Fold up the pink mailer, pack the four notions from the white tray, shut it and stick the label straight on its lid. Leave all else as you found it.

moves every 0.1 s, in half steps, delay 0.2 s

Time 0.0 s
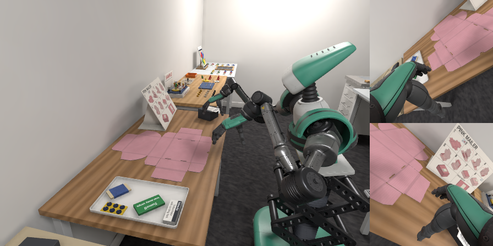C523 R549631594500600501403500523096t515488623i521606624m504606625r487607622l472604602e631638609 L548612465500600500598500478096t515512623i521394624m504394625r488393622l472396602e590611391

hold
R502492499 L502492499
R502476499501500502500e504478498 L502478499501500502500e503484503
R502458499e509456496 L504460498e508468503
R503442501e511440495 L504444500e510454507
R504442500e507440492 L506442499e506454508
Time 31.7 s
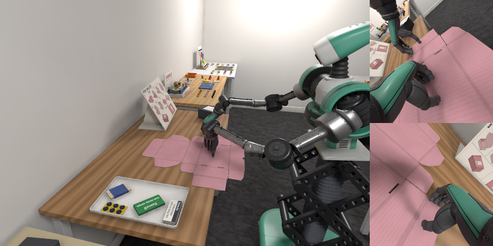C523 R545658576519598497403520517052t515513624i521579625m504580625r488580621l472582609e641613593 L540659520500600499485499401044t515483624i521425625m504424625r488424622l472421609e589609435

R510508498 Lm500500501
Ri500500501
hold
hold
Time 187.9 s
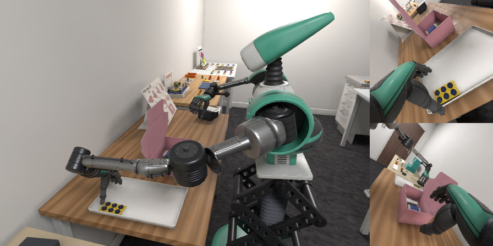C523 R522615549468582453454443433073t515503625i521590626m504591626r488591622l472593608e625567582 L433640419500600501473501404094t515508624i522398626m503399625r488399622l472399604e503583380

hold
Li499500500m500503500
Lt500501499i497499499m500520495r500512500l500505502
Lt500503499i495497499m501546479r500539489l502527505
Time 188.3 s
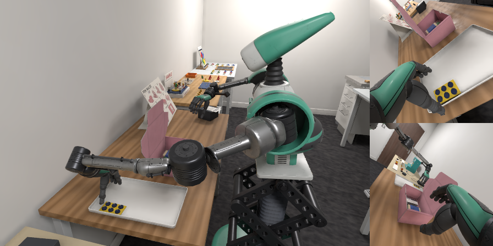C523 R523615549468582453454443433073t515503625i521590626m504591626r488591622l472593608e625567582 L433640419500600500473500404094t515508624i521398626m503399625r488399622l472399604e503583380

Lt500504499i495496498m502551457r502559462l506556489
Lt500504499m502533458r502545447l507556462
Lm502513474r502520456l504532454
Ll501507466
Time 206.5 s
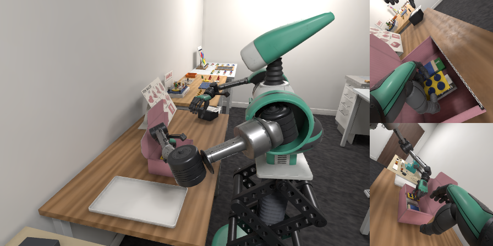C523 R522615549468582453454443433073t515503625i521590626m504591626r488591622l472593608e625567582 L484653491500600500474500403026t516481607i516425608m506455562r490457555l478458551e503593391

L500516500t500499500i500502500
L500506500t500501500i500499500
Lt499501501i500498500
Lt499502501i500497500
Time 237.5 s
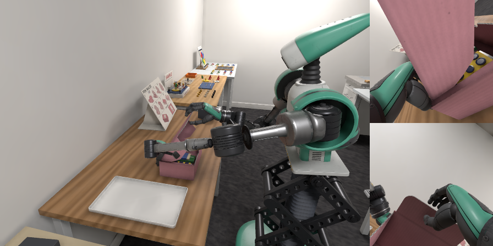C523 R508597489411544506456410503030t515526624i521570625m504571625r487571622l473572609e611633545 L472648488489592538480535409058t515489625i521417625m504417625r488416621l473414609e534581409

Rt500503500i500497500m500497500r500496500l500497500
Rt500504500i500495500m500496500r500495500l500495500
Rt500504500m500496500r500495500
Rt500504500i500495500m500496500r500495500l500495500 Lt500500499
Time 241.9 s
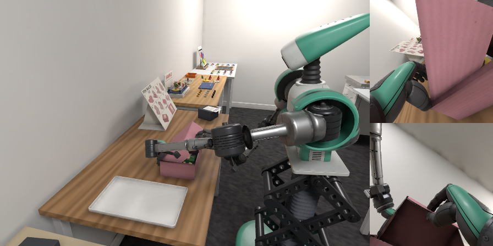C523 R517622487401501513499400500006t514534624i517554625m504556625r487555623l474555609e619635544 L472648489490592537480535408056t515488624i521417625m504417625r488417621l473415609e534581409

R490524503496500478500t502499499i503508499m501505499r501505497l499507500
R493520504497500475500t501494500i503511500m501508500r501509498l500507500
R488514503496500473500i503506501m501506501r501509498l499507500
R480510505495500467500t500496501i502503501m500505501r500507500
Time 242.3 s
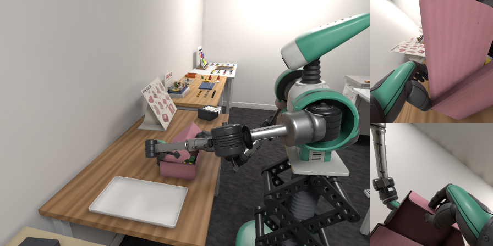C523 R516626487402512515488401502020t515530624i518563624m504565624r487562621l473563609e622636543 L472648489490592537480535408057t515489624i521417625m504417625r488417621l473415609e534581409

R471502505494500465500r500502501 Lt501501500
R465496506495500467500 Li501500500
R470490506495500476500m500500501
R482494504m500499501r500499500
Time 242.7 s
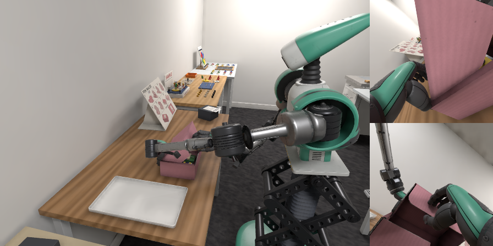C523 R513628488407533514467406505029t515525625i521568625m504571625r488570621l472570609e624637541 L472648489490592537480535408057t515489624i521417625m504417625r488417621l473415609e534581409

R492500502500500496500m500498501 Lt501500501i500499500
hold
Rm499499501
R500500500t500499500i500502500m499501501r500502500l500502500
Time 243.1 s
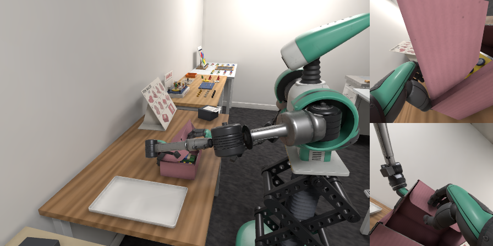C523 R510627488410541514460409506028t515525625i521568625m504569625r488569622l472570609e623638540 L472648489490592537480535408058t515490625i521417625m504417625r488417621l473415609e534581409

R520492499499498498500t500498500i500503500m499502501l500503500
R545480500498496496500t500499500i500502500m500502501r500501500l500502500
R553468499498496492500t500496500i500504500m500506501r500504500l500504500 Li501500500
R545462496498498487500t500499500i501500500m500503501r500501500l500501500 Lt500499499
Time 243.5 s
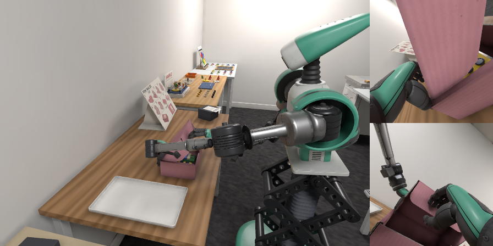C523 R514625488410542513459409506031t515524625i521570625m504569626r488570622l472572609e626638541 L472648489490592537480535408058t516490625i521417625m504417625r488417621l473415609e534581409

R535458494498500483500t500495500i500505500m500508500r500506500l500506500
R529456495497502479500t500499500i500501500m500502500r499500500l500501500
R516452497496504473500t500494500i500506500m500505499r500505500l500506500e487506473 Lt499501500i500501500
R503452501494504465500t500499500i500501500m500498499r500501500l501500500e461506461
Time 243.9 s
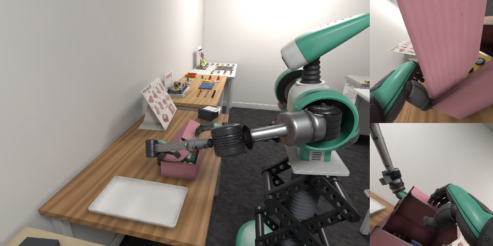C523 R522617487415552512449414507040t515520625i521574625m504576626r488574622l472577609e630638540 L472648489490592537480535408057t516489624i522417625m504417625r488417621l473415609e534581408

R480454505492506457500t500494500i500505500m500504500r500506500l501505500e422498458
R462462510491508449500t500499500i500501500m500499500r500501500l501500500e385484461
R450466511488508444500t500494500i500506500m500506500r500506500l500506500e359464467
R446470513489508441500t500499500i500501500m501500500r500501500l500501500e357446472
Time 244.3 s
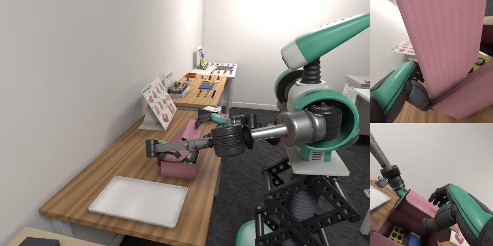C523 R520611488430571511430429513046t515517625i521577625m504577626r487578622l473579610e623639534 L473648489490592537480535408058t515490624i521417625m504417625r488417621l473415609e534581408

R435478517490506443500t500495500i500505500m500505500r500505500l500505500e366432481
R423488520491506446500i500503500e379420490
R441496516493504463500e421440499
R472496507497502484500
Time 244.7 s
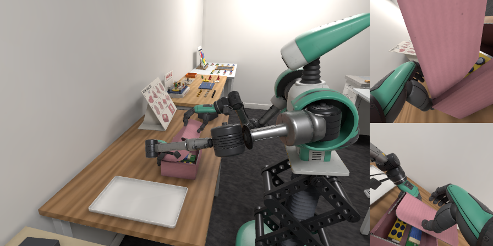C523 R509607491464593507409463521053t515513625i521581626m504581626r487581622l473584610e595629529 L472648489490592537480535408057t515490624i521417625m504417625r488417621l473415609e534581408

hold
hold
hold
R503518501498500496500t500501500m500499500r500498500l500498500e503500514 Li500499500
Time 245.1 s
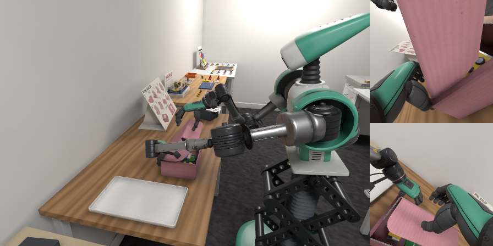C523 R504607492475597505406475523057t515511625i521583626m504583626r487583622l473585610e585621528 L472648489490592537480535408057t515490624i521418625m504417625r488417621l473415609e534581408

R508532503496500491500t501507499i500497499m500498499r500495500l500495500e502498526
R506534504495500485500t500502500i500498500m500497500r500498500l500499500e498494523
R504526503497500484500t500504500i500495500m500495500r500495500l500497500e494490514
R505526502499500494500t499503500i500495500m500495500l500497500e503496523
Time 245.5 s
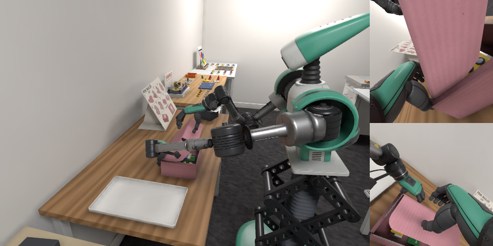C523 R505611492479598503405479523052t515515624i521581625m504581625r487580622l473582610e585621531 L472648489490592537480535408058t515490624i521417625m504417625r488417621l473415609e534581408

R511532499502500508500t500505500i500497500m500499500r500495500l500495500e518506542
R515536499502500521500t500516497i500493499m500497499e534514555
R515540499502500530500t501521496i500491499m500495499r500497500l500497500e548522552
R515544499502498537500t501515497m500496499r500497500l500496500
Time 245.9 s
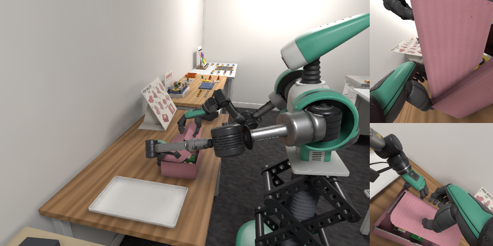C523 R507616492480598503405480523044t515518625i521577625m504577625r487576622l473578610e586620536 L472648489490592537480535409058t515490624i521417625m504417625r488417621l473415609e534581408

R517544498504498540500t500506499m500496500r500496500l500496500
R517546498504498540500t499499500i500498500m500499500r500495500l500495500
R517544498505498538500t499500500i500500501 Li500501500
R515542499503498534500r500499500
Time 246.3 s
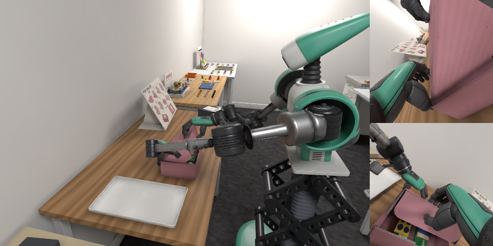C523 R510624491453588505415453522030t516526623i521570624m504572624r487571622l473573610e600627547 L473648489490592537480535408058t515490624i521417625m504417625r488417621l473415609e534581409

R514540497502498532500
R513540498502498528500t500501500i500499499l500501500
R511536499503498519500t499496501i500501500m500499501r500499500l500503500
R506524499499500498500r500502500e507500505
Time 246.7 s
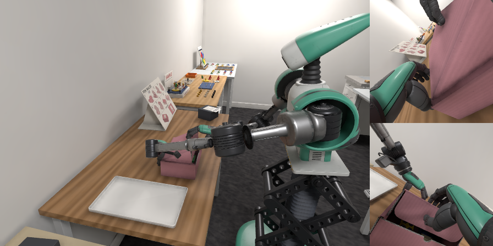C523 R513631491435575506427435519031t516526623i521571625m504573624r487571622l473571610e610630551 L472648489490592537480535408058t515490624i520417625m504417625r488417621l473415609e534581409

R502512499497502477500t499496501r500499500l500500499
R497500499496504464500t500503500i500498500l500496500
R498498501495502462500t501508499i500496500l500496500 L500500500i501500500
R500498500497502475500t501510498i500497499
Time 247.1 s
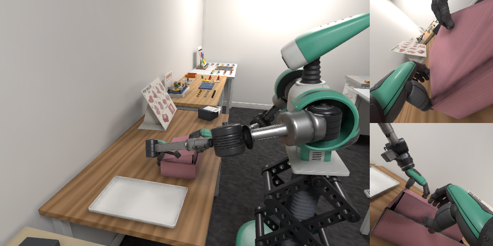C523 R514634490440580506422440520037t515520624i521572625m504572625r487571622l472573609e610630551 L472648489490592537480535408058t515490624i520417625m504417625r488417621l473415609e534581409

Ri500497499m500498499
Rt500507499m500496499r500498499l500499500
hold
hold
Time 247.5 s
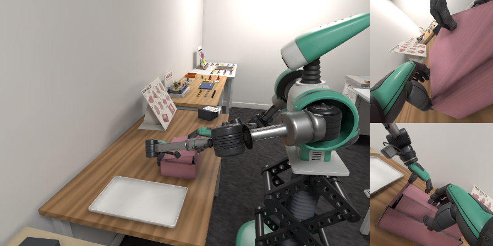C523 R515634490452588505415452522033t515524624i521570625m504574625r487570621l472569609e607630548 L472648489490592537480535408058t515490624i521417625m504417625r488417621l473415609e534581409

R502504499498500483500t500503500i500499500m500498500r500499500
R506506499498502468500t500501500m500499500r500500501
R508508498496502460500t500499500i500501500m500501500r500502501l500501500
R510510497496502460500t500499500i500499500m500499500r500501500l500501500e466492476
R507512496496500460500t500498500i500501500m500499500r500501500
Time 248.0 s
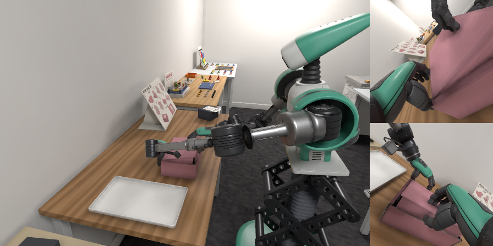C523 R516635490468595504408468523033t515525624i521570625m504575626r487570622l472569609e603629545 L472648489490592537480535408058t515490624i521417625m504417625r488417621l473415609e534581408

R505512497497500462500t500499500
R504514498496500460500t500496500i500505500m500502499r500504500l500504500e463484485
R504514500495500462500t500496500i500504500m500503499e462476494
R503510501497500475500e474482502
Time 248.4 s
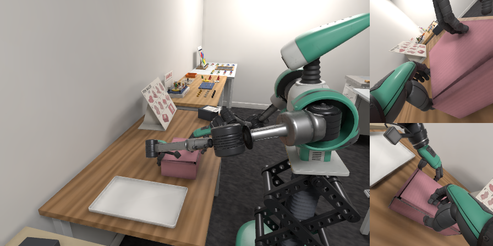C523 R518638489495600501403495523037t515523624i521572625m504576626r487572622l472570609e596627541 L472648489490592537480535408058t515490624i521417625m504417625r488417621l473415609e534581408

hold
hold
Rm500499500
Rm500498500
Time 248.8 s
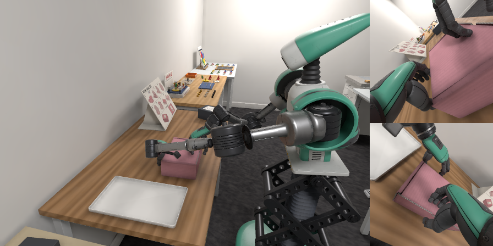C523 R519640489506600499403506523043t515519624i521575625m504579625r487575622l472573609e593625541 L472648489490592537480535408058t515490624i521417625m504417625r488417621l473415609e534581408

R500502500
R500506500
R500510500
R502512499
Rm500500501
hold
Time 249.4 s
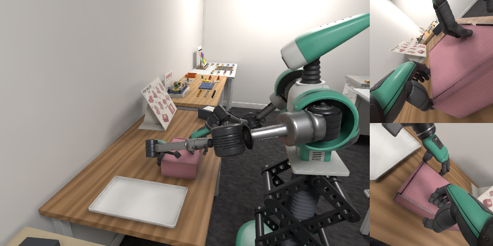C523 R519640489505600499403505523041t515519624i521574625m504577625r487575622l472573609e593625541 L472648489490592537480535408058t515490624i521417625m504417625r488417621l473415609e534581408

hold
R500464504500498500500e482482513 L487478500
R499422512499494507500e469464528 L476456496
R491410531498486528500t500499500r500503500l500503500e494470556 L476444483
